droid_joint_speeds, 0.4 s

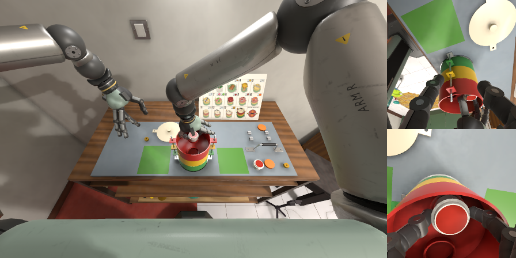R joints 120 -5 -129 100 -55 17 -94, 498 1 176, 14 -14 -98, 25 -95 17, 44, tips 0 -32 145, 23 90 139, 0 30 146, -23 92 138. L joints 124 51 -125 103 -64 37 -61, 509 237 282, -10 -36 -93, 90 -42 6, 45, tips 0 44 145, 23 -92 137, 0 -18 157, -23 -92 137. Torso joints 800. Base. Head 0 52. Camera 131 2 699, 61 0 -79, 0 -100 0

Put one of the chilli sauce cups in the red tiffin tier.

[0.00, -0.01, 0.01, -0.01, 0.00, 0.00, 0.01, 0.64, 0.000, -0.012, 0.001, 0.000, 0.000, 0.000, 0.000, 0.018, 0.003, 0.000, -0.005, 0.007, 0.00, 0.00, 0.00, 0.00, 0.00, 0.00, 0.00, 0.64, 0.000, 0.000, 0.000, 0.000, 0.000, 0.000, 0.000, 0.000, 0.000, 0.000, 0.000, 0.000, 0.000, 0.000, 0.000, 0.000, 0.00, 0.00]
